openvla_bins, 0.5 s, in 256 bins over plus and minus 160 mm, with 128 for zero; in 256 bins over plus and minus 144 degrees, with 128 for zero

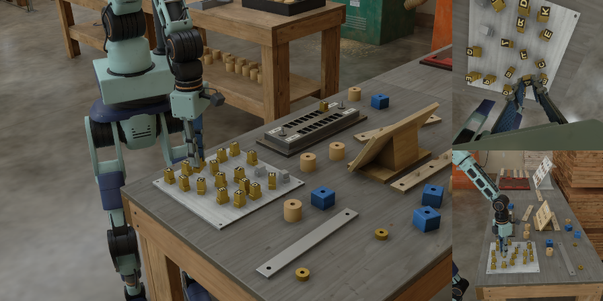R -72 14 1324, 7 88 46, -35 46 -82, 19. Base. Camera 704, -7 -88 -47

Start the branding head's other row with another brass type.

195 76 155 128 118 123 21 128 128 128
